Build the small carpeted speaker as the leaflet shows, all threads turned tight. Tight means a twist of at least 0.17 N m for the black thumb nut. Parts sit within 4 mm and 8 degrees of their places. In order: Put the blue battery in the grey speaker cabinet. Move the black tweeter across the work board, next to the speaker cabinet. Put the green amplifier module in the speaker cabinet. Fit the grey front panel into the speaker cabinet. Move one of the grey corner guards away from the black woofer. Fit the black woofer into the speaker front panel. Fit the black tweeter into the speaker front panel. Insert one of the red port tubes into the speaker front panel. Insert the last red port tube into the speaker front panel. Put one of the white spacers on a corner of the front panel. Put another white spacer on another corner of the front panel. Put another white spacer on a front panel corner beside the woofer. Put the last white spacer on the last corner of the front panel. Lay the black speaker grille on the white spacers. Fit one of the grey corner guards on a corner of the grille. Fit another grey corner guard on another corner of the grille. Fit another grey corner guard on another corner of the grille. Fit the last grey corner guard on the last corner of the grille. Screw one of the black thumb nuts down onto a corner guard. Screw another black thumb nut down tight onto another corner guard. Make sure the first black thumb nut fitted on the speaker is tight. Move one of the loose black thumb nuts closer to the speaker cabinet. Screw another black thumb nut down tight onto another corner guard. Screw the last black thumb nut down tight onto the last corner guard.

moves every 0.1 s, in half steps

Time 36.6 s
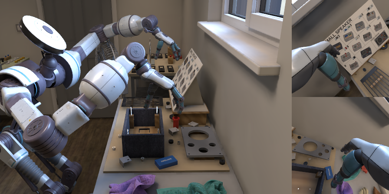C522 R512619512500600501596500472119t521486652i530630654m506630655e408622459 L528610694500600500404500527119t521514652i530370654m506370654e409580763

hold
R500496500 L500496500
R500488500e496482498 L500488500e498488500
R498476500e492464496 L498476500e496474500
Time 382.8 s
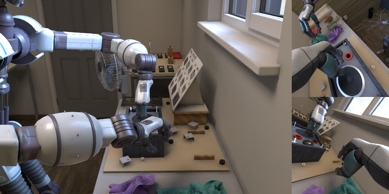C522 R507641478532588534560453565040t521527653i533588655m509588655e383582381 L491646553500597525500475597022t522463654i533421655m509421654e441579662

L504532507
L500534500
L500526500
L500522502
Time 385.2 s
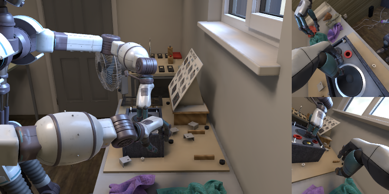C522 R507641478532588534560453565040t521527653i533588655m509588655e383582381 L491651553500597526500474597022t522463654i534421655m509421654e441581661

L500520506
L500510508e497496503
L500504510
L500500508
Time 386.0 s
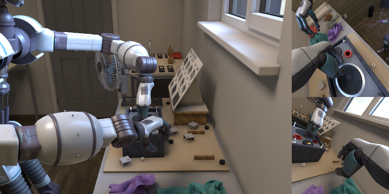C522 R507641478532588534560453565040t521527653i533588655m509588655e383582381 L491648554500597526500474597022t522463654i533421655m509421654e441580662

L499452487
L500466492
L501484496
hold
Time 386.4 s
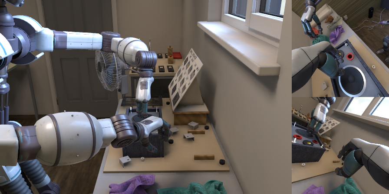C522 R507641478532588534560453565040t521527653i533588655m509588655e383582381 L491642552500597526500474597022t522463654i533421655m509421654e442577661

hold
hold
hold
L499518504502500500500
L499536506
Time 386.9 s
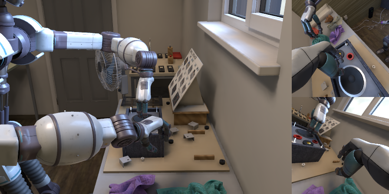C522 R507641478532588534560453565040t521527653i533588655m509588655e383582381 L491643552500597526500474597022t522463654i533421655m509421654e442578661

L499544506e498514501
L500538506500502500500
L500530506
L499524504
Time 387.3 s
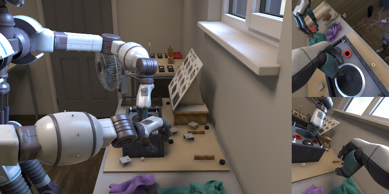C522 R507641478532588534560453565040t521527653i533588655m509588655e383582381 L491651554500596527501473596022t522463654i533421655m509421654e441581661

L499512506
L500506510
L499500512
L500500510
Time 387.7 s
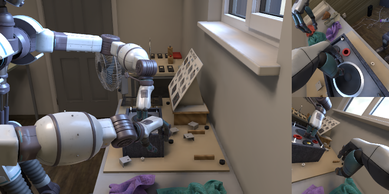C522 R507641478532588534560453565040t521527653i533588655m509588655e383582381 L491653555500596526501474596022t522463654i533421655m509420654e440582663

hold
hold
Li501500500m500501500
hold
L500498500t500501500i501499500m500499500
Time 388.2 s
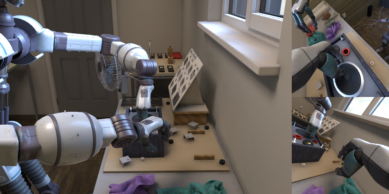C522 R507641478532588534560453565040t521527653i533588655m509588655e383582381 L491653556500596527501473596022t522463654i534421655m509421655e440582663

L498488500t500504500i500496500m500496500
L492476498
L475462502498502501500
L452456511494506500500e479480534
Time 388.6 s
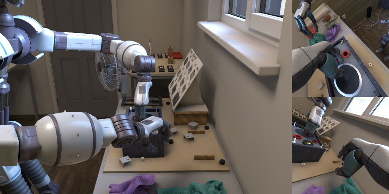C522 R507641478532588534560453565040t521527653i533588655m509588655e383582381 L487647556500597525502475597030t521467654i534417655m509417655e439580664

L427458519490512500500e467484551
L410464521487516501500e456494559
L399482526484520504500e445506563
L398498530483524504500e437512565
